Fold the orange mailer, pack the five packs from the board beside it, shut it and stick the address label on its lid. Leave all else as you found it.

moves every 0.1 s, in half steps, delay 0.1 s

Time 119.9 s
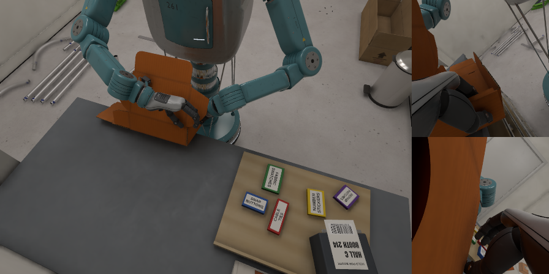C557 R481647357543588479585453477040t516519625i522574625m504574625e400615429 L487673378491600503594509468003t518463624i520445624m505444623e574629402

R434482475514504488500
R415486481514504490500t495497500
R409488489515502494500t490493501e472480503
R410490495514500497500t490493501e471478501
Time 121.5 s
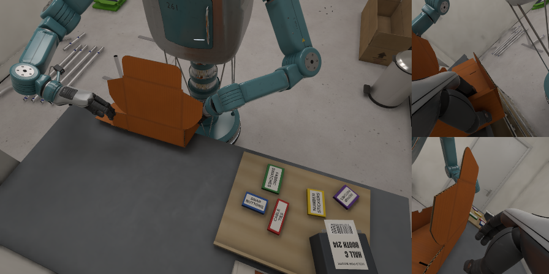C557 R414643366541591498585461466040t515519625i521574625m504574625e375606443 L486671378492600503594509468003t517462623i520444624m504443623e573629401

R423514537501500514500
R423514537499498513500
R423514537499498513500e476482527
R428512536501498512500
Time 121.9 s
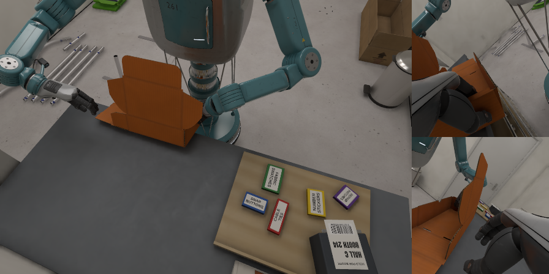C557 R397646374532595498589469467040t515519625i521574625m504574625e370604449 L486671378491600503594509468003t517462623i520444624m504443623e573629401

R454506523
hold
R498500500500500502500
hold
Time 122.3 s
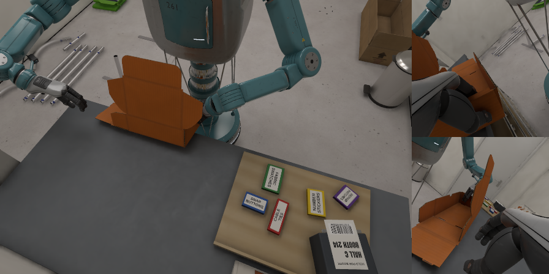C557 R386648379527596498591474467040t515519625i521574625m504574625e367602453 L486671378492600503594509468003t517462623i520444624m504443623e573629401

R500500500
R504504501
R524516506496502501500
R545530514495504503500
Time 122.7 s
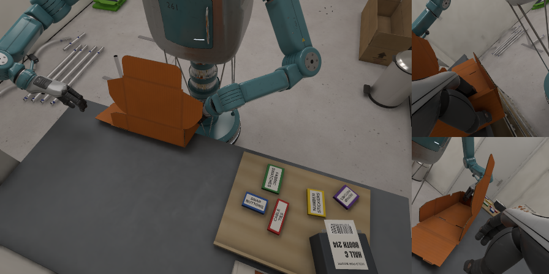C557 R387649379526596498591474467040t515519625i521574625m504574625e367602453 L486671378492600503594509468003t517462623i520444624m504443623e573629401

R554536520495504503500
R552538520495504503500
R546546520495504503500
R535554518
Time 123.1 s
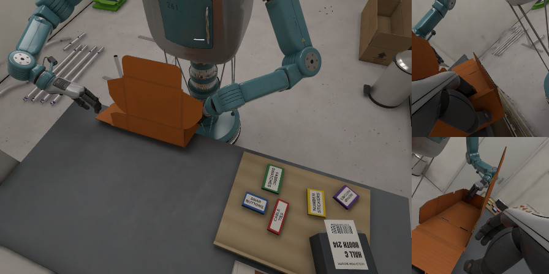C557 R397656383524597494591475466040t515519625i521574625m504574625e365607461 L486671378491600503594509468003t517462623i520444624m504443623e573629401

R521560518498502500500
R510560514498500500500
R504546509 L500498498
R502528501 L497496495
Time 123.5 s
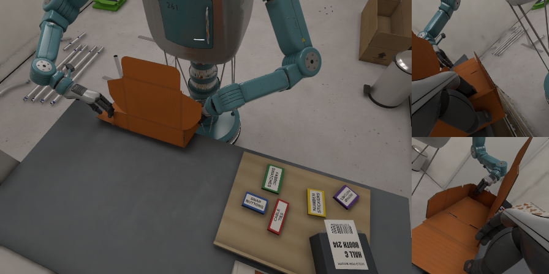C557 R402668386523597491591476465040t515519625i521574625m504574625e367612465 L486671378492600503594509468003t516462623i520445624m504443623e573629401

R502520500 L496496493
R500518500 L496496493
R500518502 L497498495
R500518502e503500495 L497498495
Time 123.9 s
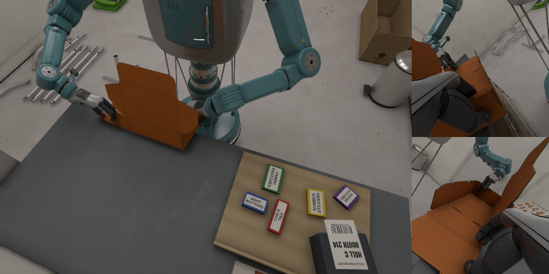C557 R402673387523597491591476465040t515519625i521574625m504574625e368614464 L486671376492600503594509468003t516462623i520445624m504442623e572628400

R500520500 L497496495
R500518500t501500500 L497496495
R500514502
hold
